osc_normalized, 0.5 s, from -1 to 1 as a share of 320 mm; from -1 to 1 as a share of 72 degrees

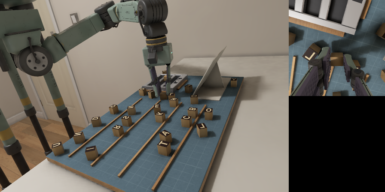R 693 66 51, 0 0 -100, 100 10 0, 21. Base. Camera 893 -506 295, -40 83 -39, 92 36 -16

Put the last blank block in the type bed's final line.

[-0.001, 0.001, 0.041, 0.000, 0.000, 0.000, 0.78, 0.000, 0.000, 0.000]
